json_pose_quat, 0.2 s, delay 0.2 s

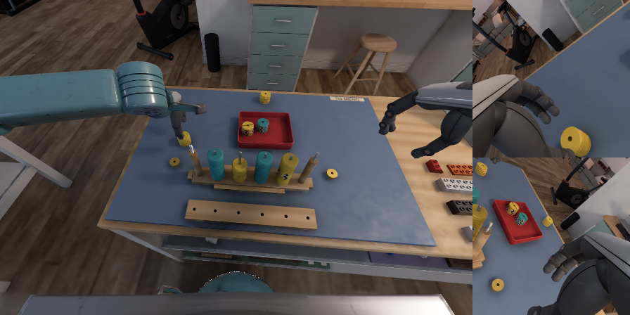R 396 -306 200, 0 0 -100, 90 43 0, 47, tips 15 16 124, 24 78 125, 6 77 125. L 538 153 81, 0 0 -100, -98 -18 0, 47, tips 15 -16 124, 24 -78 125, 6 -78 125. Base. Head 0 56. Camera 171 0 473, 56 0 -83, 0 -100 0
{"right": {"position": [0.396, -0.306, 0.200], "rotation": [0.002, 0.535, 0.845, 0.000], "gripper": 0.047, "thumb": [0.015, 0.016, 0.124], "index": [0.024, 0.078, 0.125], "middle": [0.006, 0.077, 0.125]}, "left": {"position": [0.538, 0.153, 0.081], "rotation": [0.000, 0.768, -0.641, -0.003], "gripper": 0.047, "thumb": [0.015, -0.016, 0.124], "index": [0.024, -0.078, 0.125], "middle": [0.006, -0.078, 0.125]}, "base": [0.000, 0.000, 0.000], "head": [-0.001, 0.977]}

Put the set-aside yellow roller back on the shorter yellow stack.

{"right": {"middle": [0.006, 0.076, 0.125]}, "left": {"position": [0.538, 0.151, 0.050], "gripper": 0.035, "thumb": [0.015, -0.025, 0.124], "index": [0.024, -0.070, 0.125], "middle": [0.006, -0.069, 0.125]}, "head": [-0.003, 0.977]}
